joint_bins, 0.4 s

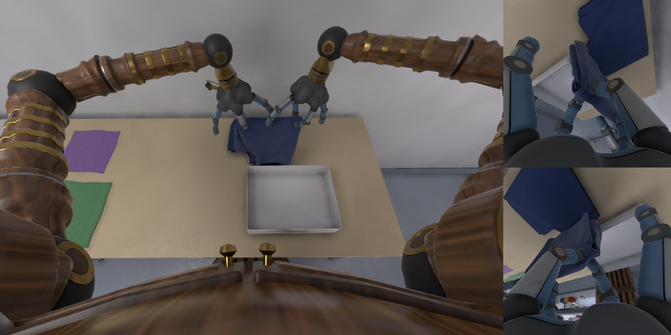R joints 51 90 -101 107 100 -75 -137, 620 -193 1092, -14 19 -97, -97 -20 10, 3, tips 0 -13 178, 115 0 177, 0 10 174, -116 0 177. L joints 34 80 -93 107 86 -79 -98, 621 9 1092, -5 -22 -97, 98 16 -9, 3, tips 0 10 176, 115 0 177, 0 -12 176, -115 0 177. Torso joints 479. Base. Camera 103 -3 1704, 46 -1 -89, -3 -100 0

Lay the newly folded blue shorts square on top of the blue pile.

123 120 124 114 122 129 121 0 128 128 128 128 128 128 128 128 128 128 128 128 125 122 124 115 123 132 119 0 128 128 128 128 128 128 128 128 128 128 128 128 128 128 128 128
